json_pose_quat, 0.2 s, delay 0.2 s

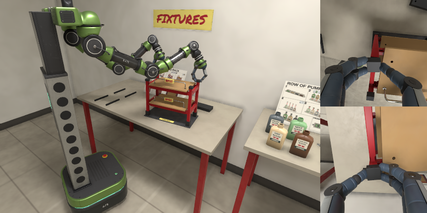R 763 -386 1049, 0 1 -100, -47 88 1, 21, tips 0 -19 144, 12 19 146, -12 19 146. L 604 -86 1071, -17 -4 -99, 46 -89 -4, 21, tips 0 20 145, 12 -20 145, -12 -18 146. Base. Camera -228 -1309 1477, 52 73 -44, 82 -57 1
{"right": {"position": [0.763, -0.386, 1.049], "rotation": [0.002, -0.245, 0.970, 0.007], "gripper": 0.021, "thumb": [0.000, -0.019, 0.144], "index": [0.012, 0.019, 0.146], "middle": [-0.012, 0.019, 0.146]}, "left": {"position": [0.604, -0.086, 1.071], "rotation": [0.000, -0.967, -0.239, 0.086], "gripper": 0.021, "thumb": [0.000, 0.020, 0.145], "index": [0.012, -0.020, 0.145], "middle": [-0.012, -0.018, 0.146]}, "base": [0.000, 0.000, 0.000]}

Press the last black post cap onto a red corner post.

{"right": {"position": [0.763, -0.386, 1.047], "rotation": [-0.002, -0.245, 0.970, 0.009], "gripper": 0.006, "thumb": [0.000, 0.007, 0.132], "index": [0.012, -0.002, 0.138], "middle": [-0.012, -0.002, 0.138]}, "left": {"position": [0.604, -0.086, 1.063], "rotation": [-0.037, -0.969, -0.231, 0.080], "gripper": 0.006, "thumb": [0.000, 0.001, 0.138], "index": [0.012, -0.009, 0.142], "middle": [-0.012, 0.000, 0.138]}}
